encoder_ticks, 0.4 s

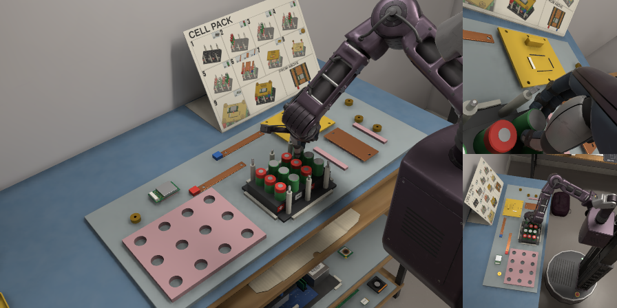R joints 114 7 -136 107 77 -74 145, 495 -68 942, 2 -3 -100, 67 -74 4, 19, tips 13 24 104, 19 56 105, 5 55 105, -9 36 47, -18 35 42. Torso joints 676. Base. Camera -198 542 1708, 66 -39 -65, -54 -84 -4
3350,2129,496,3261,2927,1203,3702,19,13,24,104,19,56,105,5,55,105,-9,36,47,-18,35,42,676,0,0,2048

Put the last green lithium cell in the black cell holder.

3350,2129,496,3261,2927,1203,3702,23,13,20,104,19,59,105,5,58,105,-9,36,46,-18,35,42,676,0,0,2048
